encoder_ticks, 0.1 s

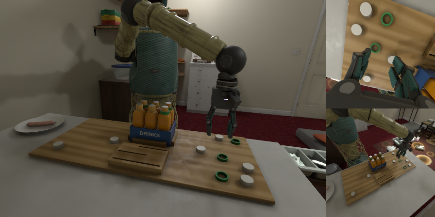R joints 113 -11 42 59 -38 -65 64, 860 215 124, -1 0 -100, -29 -96 1, 56. Torso joints 557. Camera 1374 -22 373, -95 7 -32, 7 100 3
3334,1922,2528,2724,1614,1311,2781,56,557

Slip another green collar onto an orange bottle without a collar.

3281,1896,2518,2672,1597,1326,2780,56,558
